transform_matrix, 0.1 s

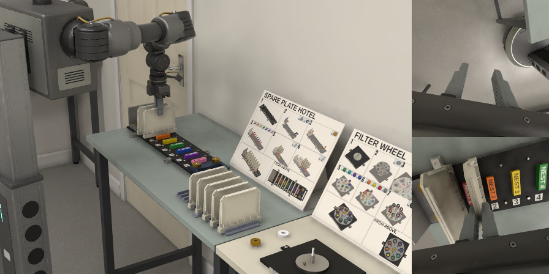R 509 2 120, 1 1 -100, -18 -98 -1, 7. L 394 391 198, 0 0 -100, -68 -73 0, 40. Base. Camera -912 -1887 947, 62 70 -37, 75 -66 0
right matrix: 0.983 -0.182 0.007 0.509 -0.182 -0.983 0.012 0.002 0.005 -0.013 -1.000 0.120; gripper: 0.007
left matrix: 0.729 -0.684 -0.002 0.394 -0.684 -0.729 0.001 0.391 -0.002 0.001 -1.000 0.198; gripper: 0.040
base: 0.000 0.000 0.000

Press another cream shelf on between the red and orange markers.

right matrix: 0.983 -0.183 0.007 0.509 -0.183 -0.983 0.011 0.002 0.005 -0.012 -1.000 0.107; gripper: 0.000
